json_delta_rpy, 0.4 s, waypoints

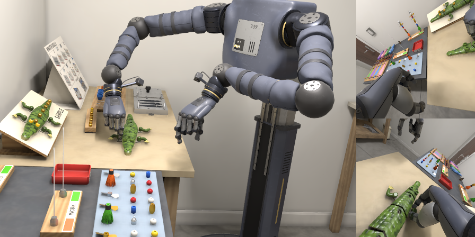R 497 -193 27, -6 2 -100, 38 92 0, 3, tips 15 33 124, 16 57 126, 6 45 62, -10 42 56, -22 41 51. L 420 100 103, 0 0 -100, -100 0 0, 34, tips 15 -13 124, 15 -80 125, 6 -43 74, -10 -41 66, -21 -39 60. Base. Camera 1177 1020 527, -58 -76 -29, -81 59 9

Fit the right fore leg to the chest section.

{"right": {"position": {"x": 0.4, "y": 0.1, "z": -3.6}, "rotation": {"roll": 0.0, "pitch": -0.1, "yaw": 0.0}, "grip": 0.00, "thumb": {"thumb_x": 1.5, "thumb_y": 9.7, "thumb_z": -2.9}, "index": {"index_x": 2.1, "index_y": -10.3, "index_z": -3.5}, "middle": {"middle_x": 0.0, "middle_y": 0.0, "middle_z": -0.2}, "ring": {"ring_x": -0.5, "ring_y": -0.5, "ring_z": 0.3}, "little": {"little_x": 0.4, "little_y": 0.0, "little_z": -0.1}}, "left": {"position": {"x": 0.0, "y": -0.2, "z": 0.1}, "thumb": {"thumb_x": -0.3, "thumb_y": 0.2, "thumb_z": 0.0}, "index": {"index_x": -0.4, "index_y": -0.2, "index_z": -0.1}, "middle": {"middle_x": 0.0, "middle_y": -0.5, "middle_z": -0.5}, "ring": {"ring_x": 0.0, "ring_y": 0.0, "ring_z": -0.5}, "little": {"little_x": -0.4, "little_y": 0.4, "little_z": -0.5}}}
